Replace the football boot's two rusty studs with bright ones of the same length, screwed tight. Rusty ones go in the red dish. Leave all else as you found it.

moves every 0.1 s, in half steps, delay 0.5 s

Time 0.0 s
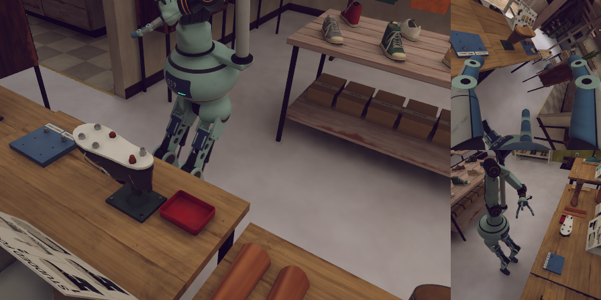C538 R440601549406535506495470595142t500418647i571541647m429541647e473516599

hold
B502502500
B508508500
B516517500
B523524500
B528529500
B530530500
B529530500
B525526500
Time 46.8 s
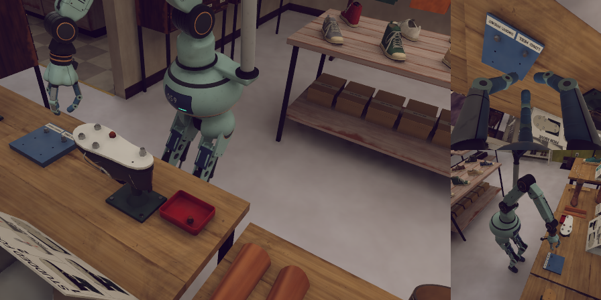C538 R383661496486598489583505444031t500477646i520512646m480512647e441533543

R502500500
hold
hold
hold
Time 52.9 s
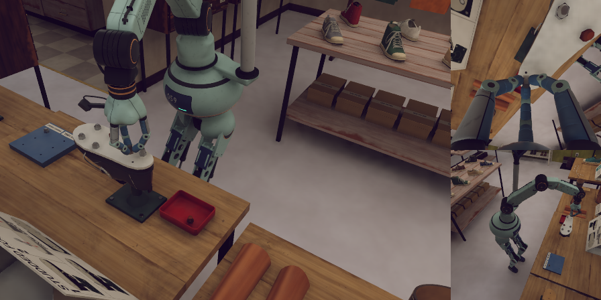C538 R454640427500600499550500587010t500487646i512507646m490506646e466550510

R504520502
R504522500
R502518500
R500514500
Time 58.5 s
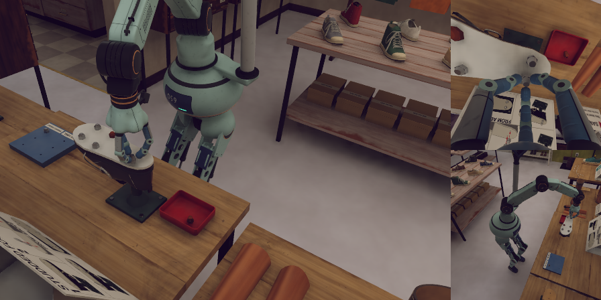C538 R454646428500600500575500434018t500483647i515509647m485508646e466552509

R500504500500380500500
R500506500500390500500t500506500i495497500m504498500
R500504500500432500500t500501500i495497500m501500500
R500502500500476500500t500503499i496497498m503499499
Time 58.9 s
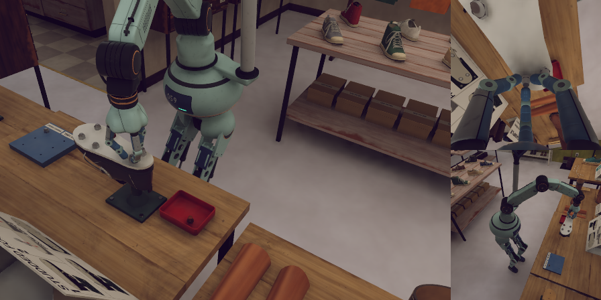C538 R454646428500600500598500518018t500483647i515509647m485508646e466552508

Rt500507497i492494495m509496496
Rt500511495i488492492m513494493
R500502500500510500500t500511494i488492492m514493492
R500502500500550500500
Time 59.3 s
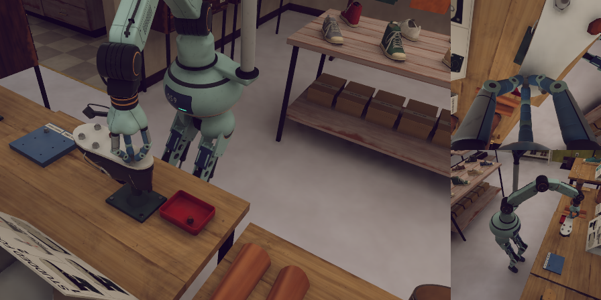C538 R454646428500600500554500584011t500487647i511507647m487507647e466552508

R500502500500596500500
R500502500500616500500m512493493
R500502500500618500500
R500502500502618500500
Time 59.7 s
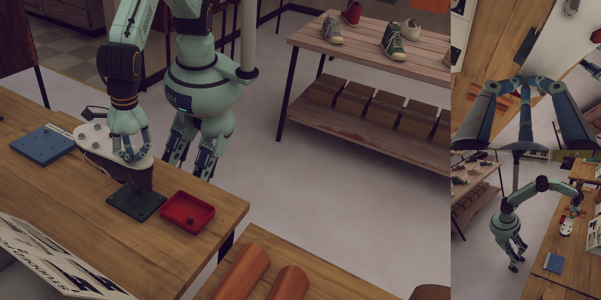C538 R454646428499600500550500586008t500488647i510506647m488506647e466552508

R500502500502618500500
R500502500500620500500
R500502500500620502500
R500502500500618502500
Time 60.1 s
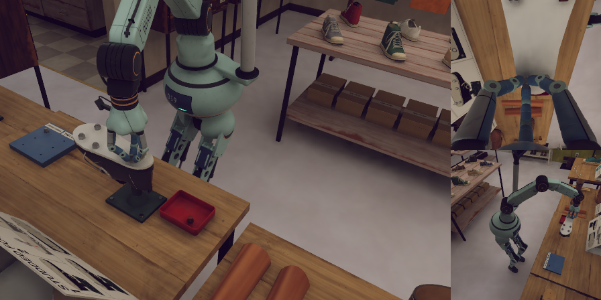C538 R454647428500600500594500534008t500488647i510506647m489507646e466552508

R498502500500620500500
R498502500500620500500t500509495i487493492m511492493
R498502500500618500500
R498502500500618500500
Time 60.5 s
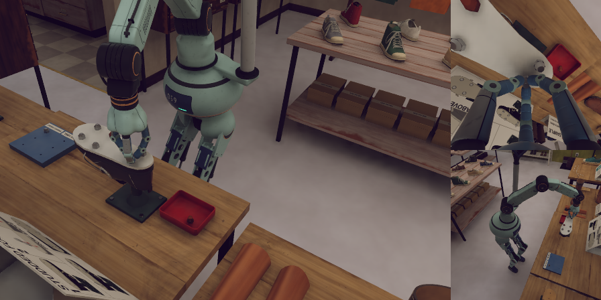C538 R454647428500600500585500448008t500489646i510506647m489507646e466552508

R498502500502620500500
R498502500502620500500i486494492m510491494
R498502502500618502500
R498502502500620502500
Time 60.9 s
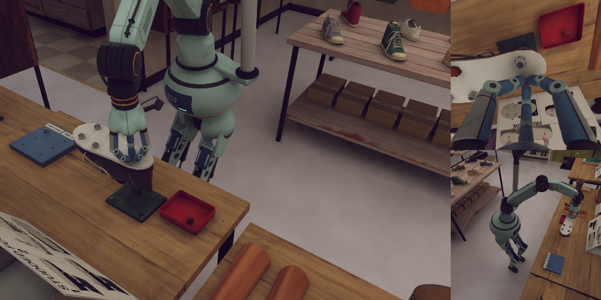C538 R455647428500600500513500401008t500488646i511506647m490507646e466552508

R498502502500618500500
R498502502500622500500
R498502502502620500500
R500502502502620500500
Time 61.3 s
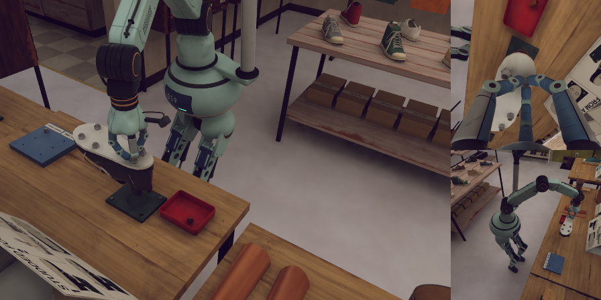C538 R455647427500600500430500428008t500488646i511505646m489506646e466553508

R500502502500620502500t500508497i489496495m507494496
R500502502500618502500t500503499i496499499m503498499
R500502502500602500500t500499500i501501500m499501500
R500498502500520500500t500497500i503502500m497502500
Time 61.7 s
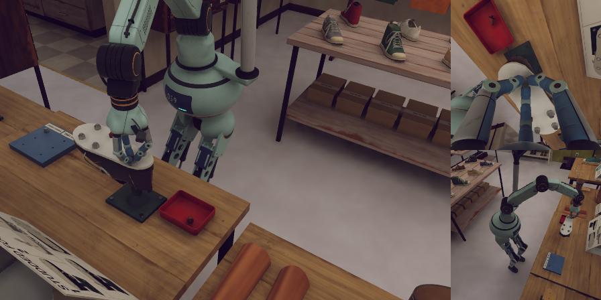C538 R454647427500600500400500509008t500488646i510505646m489506646e466552508

R500494500500432500500t500497499
R500494500500390500500
R500498500500382500500t500499500i502501500
R500500500500380500500i501501500
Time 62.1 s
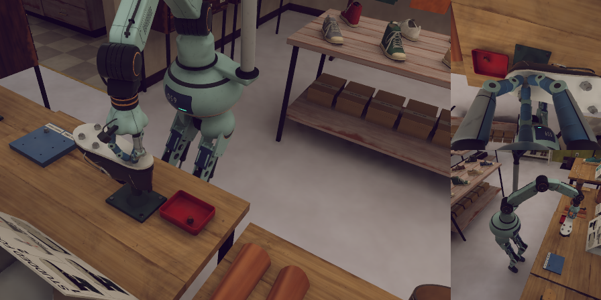C538 R454647428500600500444500583009t500487647i511505647m489506646e466552508

R500500500500380500500i501501500m499500500
R500500500500382498500
R500500500500382498500
R500500500500380500500
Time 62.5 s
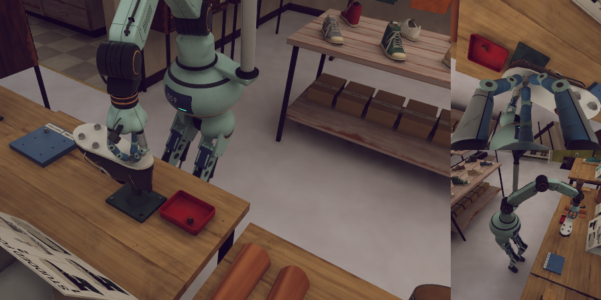C538 R454646428500600500412500548015t500484646i514507647m486508646e466552509

R500500500500380500500
R500500500500380500500
R500500500500380500500
R500500500500380500500
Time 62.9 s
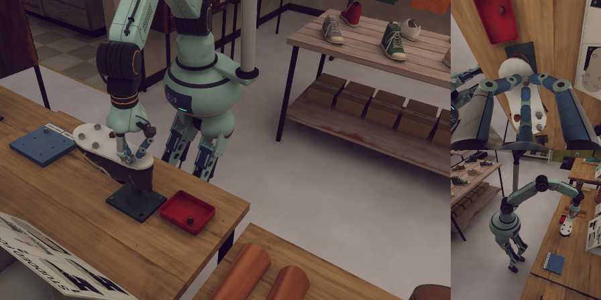C538 R454646428500600500408500461017t500483647i515508647m486508646e466552509

R500500500500382500500
R500500500500380498500
R500500500500380498500
R500502500500382500500
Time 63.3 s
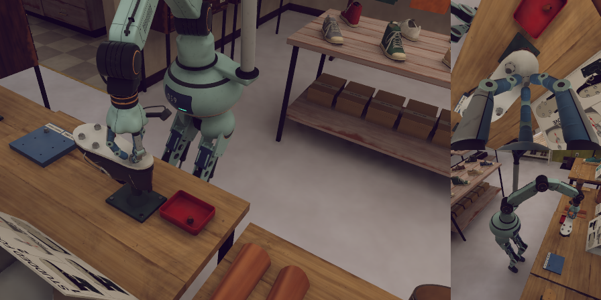C538 R454646428500600500474500404017t500483647i515508647m485508646e466552509

R500500500500382500500
R500500500500382500500
R500500500500380500500
R500502500500380500500
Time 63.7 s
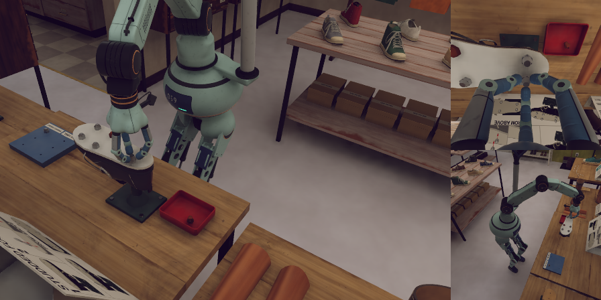C538 R454646428500600500559500419017t500483647i515508647m485508646e466552509

R500502500500380500500t500505500i495498500m504498500
R500504500498380498500
R500506500498388498500t500506500i495498500m504498500
R500504500500430500500t500501500i495497500m500501500
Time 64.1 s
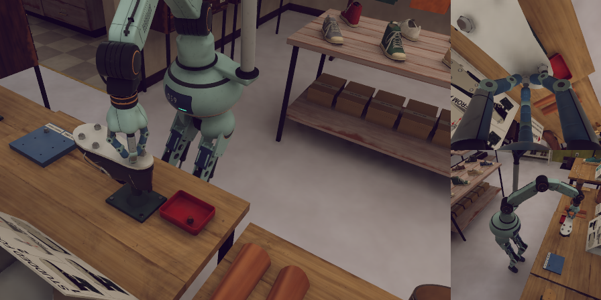C538 R454646428500600500600500494017t500483647i515508647m485508646e466552509

R500504500500474500500t500503498i497497498m504499498
R500504500500496500500t500507496i493495495m509496495
Rt500511494i489492492m514493492
R502502500500508500500t500508496i493494495m510495495
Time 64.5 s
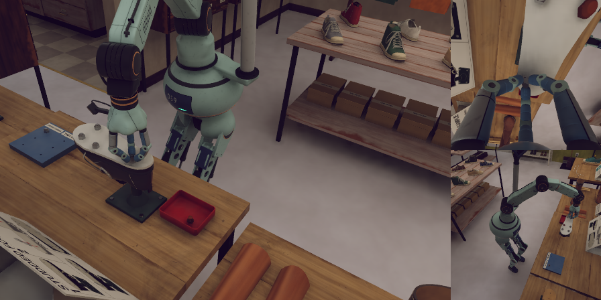C538 R454646428500600500567500574011t500487647i511507647m487507647e466552508

R502502500500550500500t500508496i492494495m510494495
R500502500502596500500t500509496i490494494m511494494
R500502500502616500500t500510495i488493493m511492493
R500502500500620502500
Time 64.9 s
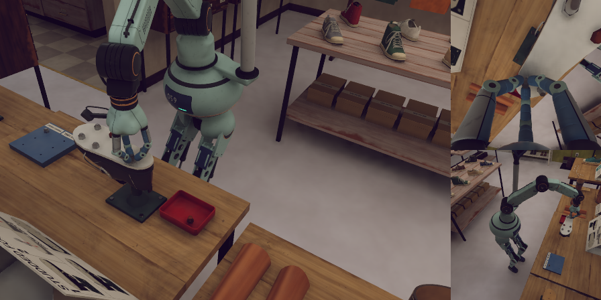C538 R454647428500600500550500587009t500488647i510506646m488507646e466552508

R500502500500622502500
R500502500500620500500m511492494
R500502500500620500500
R498502500500618500500
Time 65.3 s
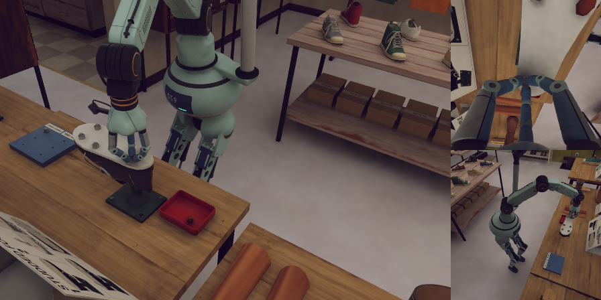C538 R454647428500600500584500555009t500488646i510506646m489507646e466552508

R498502500502618500500
R498502500502618500500
R498502500500622502500
R498502500500620502500
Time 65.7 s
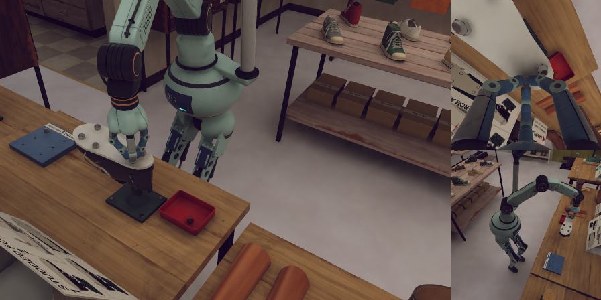C538 R455647428500600500595500468008t500488646i510506646m489507646e466552508

R498502500500620500500
R498502500500620500500
R498502502502618500500
R498502502502618500500i487494493m510491493
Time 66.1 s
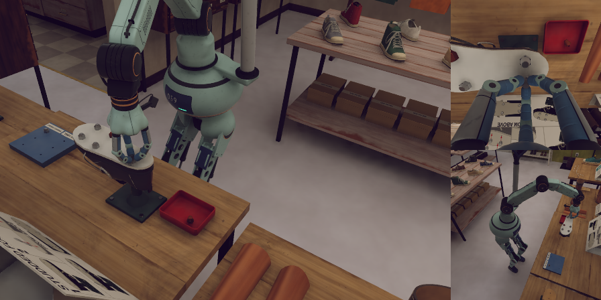C538 R455647428500600500524500403008t500488646i510506646m489507646e466552508

R498502502500620500500
R498502502500620502500
R498502502502620502500
R498502502502618500500
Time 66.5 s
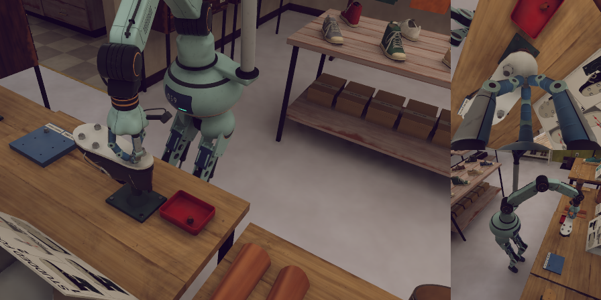C538 R455647427500600500448500415008t500488646i510506646m489507646e466552508

R498502502500622500500
R500502502500622500500t500508496i491496495m508494495
R500502502500620502500t500503499i497499499m503498499
R500502502502604502500t500499500i501501500m499501500
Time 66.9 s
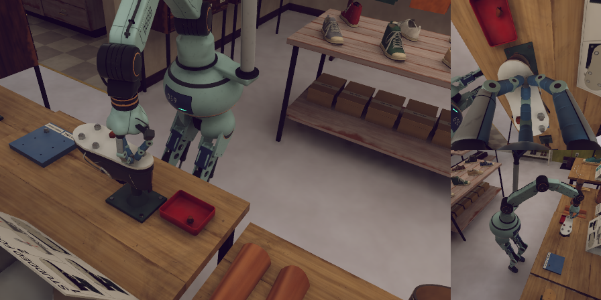C538 R454647427500600500401500486008t500488646i510506646m489506646e466552508

R500498502500520500500t500497500i503502500m497502500
R500494502500430498500
R500494502500388500500
R500498500500380500500t500499500m499500500
